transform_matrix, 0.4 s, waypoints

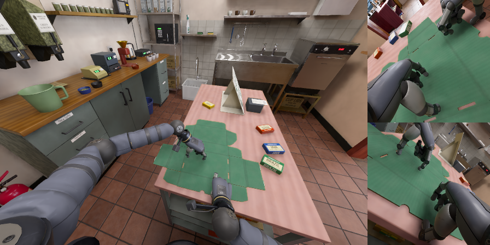R 394 -63 6, 28 -1 -96, 96 -2 28, 30, tips 16 15 107, 16 77 107, 6 43 74, -10 41 66, -21 39 60. L 536 44 16, 1 0 -100, -5 100 0, 47, tips 13 -4 124, 14 -89 124, 6 -44 74, -10 -40 66, -21 -39 60. Base. Camera 130 19 598, 75 17 -64, 23 -97 0
right matrix: 0.023 0.960 0.279 0.394 1.000 -0.021 -0.010 -0.063 -0.004 0.279 -0.960 0.006; gripper: 0.030; thumb: 0.016 0.015 0.107; index: 0.016 0.077 0.107; middle: 0.006 0.043 0.074; ring: -0.010 0.041 0.066; little: -0.021 0.039 0.060
left matrix: -0.999 -0.052 0.011 0.536 -0.052 0.999 0.003 0.044 -0.011 0.002 -1.000 0.016; gripper: 0.047; thumb: 0.013 -0.004 0.124; index: 0.014 -0.089 0.124; middle: 0.006 -0.044 0.074; ring: -0.010 -0.040 0.066; little: -0.021 -0.039 0.060
base: 0.000 0.000 0.000

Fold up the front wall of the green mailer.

right matrix: 0.023 0.839 0.544 0.396 1.000 -0.018 -0.013 -0.063 -0.001 0.544 -0.839 0.019; gripper: 0.027; thumb: 0.017 0.018 0.106; index: 0.016 0.078 0.108; little: -0.022 0.039 0.060
left matrix: -0.999 -0.051 0.001 0.535 -0.051 0.999 0.017 0.046 -0.002 0.017 -1.000 0.006; gripper: 0.046; thumb: 0.013 -0.005 0.124; index: 0.015 -0.089 0.125; little: -0.021 -0.039 0.059
